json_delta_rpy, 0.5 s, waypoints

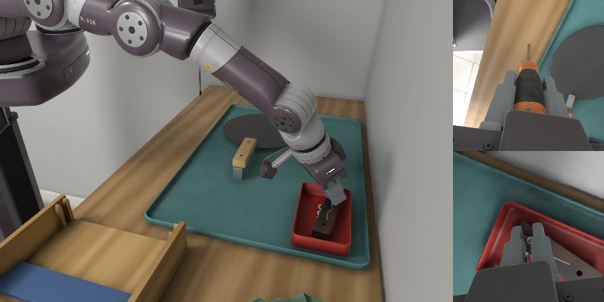R 686 -405 50, 50 7 -86, 14 -99 0, 11. L 455 69 239, 0 0 -100, 98 -22 0, 30. Base. Camera 402 -921 456, 12 86 -49, 99 -13 0

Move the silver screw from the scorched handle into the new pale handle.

{"right": {"position": {"x": 0.9, "y": -0.1, "z": 0.9}, "rotation": {"roll": 0.0, "pitch": -0.5, "yaw": 0.0}, "grip": 0.00}, "left": {"position": {"x": -0.1, "y": 0.0, "z": 0.3}, "grip": 0.22}}
